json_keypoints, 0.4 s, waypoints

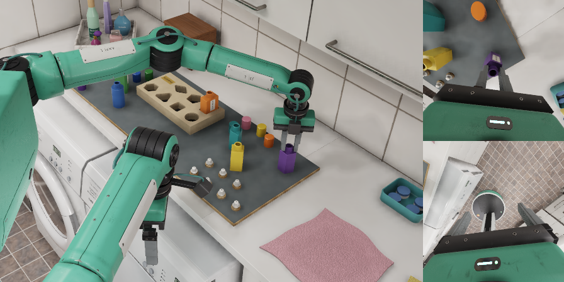R 470 -173 305, 0 0 -100, 0 -100 0, 110. L 795 360 101, 0 0 -100, 100 -4 0, 25. Base. Camera 572 -866 1101, 0 78 -63, 100 3 3
{"right": {"points": [470.6, -172.7, 425.5, 470.5, -107.8, 305.5, 470.4, -237.8, 305.5]}, "left": {"points": [795.9, 359.1, 220.9, 817.9, 358.6, 100.8, 773.1, 360.5, 100.9]}, "base": [0.0, 0.0, 0.000]}

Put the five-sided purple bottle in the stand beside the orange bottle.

{"right": {"points": [470.8, -172.9, 425.4, 470.6, -107.8, 305.4, 470.5, -237.8, 305.4]}, "left": {"points": [794.9, 359.8, 222.7, 804.4, 359.9, 102.6, 784.3, 360.8, 102.7]}}
